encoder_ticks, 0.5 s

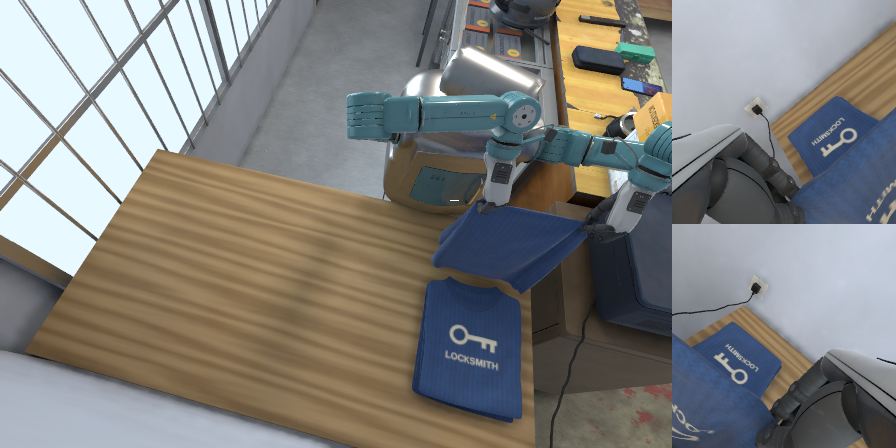R joints 146 14 -81 106 108 -97 103, 364 13 376, -13 9 -99, 98 -12 -14, 2, tips 20 31 125, 22 49 125, 5 46 125. L joints 138 62 -76 119 108 -101 58, 390 239 376, -15 -6 -99, -98 11 14, 1, tips 13 -33 124, 21 -49 125, 3 -50 126. Torso joints 228. Base. Camera 839 -304 1045, -49 -3 -87, -13 99 4
3712,2204,1121,3251,3276,945,3218,2,20,31,125,22,49,125,5,46,125,3620,2752,1182,3402,3274,903,2704,1,13,-33,124,21,-49,125,3,-50,126,228,0,0,2048

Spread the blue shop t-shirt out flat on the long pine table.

3708,2202,1118,3250,3274,944,3215,0,20,73,104,17,22,109,5,33,117,3616,2750,1180,3404,3267,905,2704,0,21,-74,103,17,-22,110,5,-36,118,228,0,0,2048
